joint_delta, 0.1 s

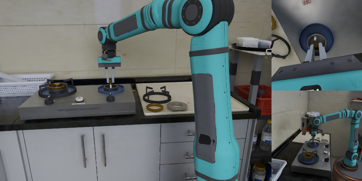R joints -31 4 99 0 76 31, 606 330 125, 1 0 -100, 0 100 0, 16. Camera -461 302 402, 95 -9 -30, -10 -99 -2

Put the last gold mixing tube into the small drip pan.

R500501506500493500492
